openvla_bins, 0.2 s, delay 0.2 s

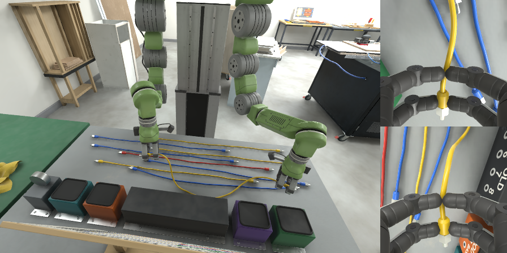R -150 117 695, -2 86 51, 13 51 -85, 0, tips 18 -9 131, 18 7 131, -18 13 130, -18 -12 130. L 364 234 697, -6 82 57, 48 -47 74, 0, tips 19 9 131, 18 -7 131, -18 -13 130, -18 12 130. Base. Camera 662, 3 -79 -61

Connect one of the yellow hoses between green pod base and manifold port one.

170 128 132 133 93 104 0 128 128 128 128 128 128 128 128 128 128 128 128 120 126 131 128 156 148 0 128 128 128 128 128 128 128 128 128 128 128 128 128 128 128
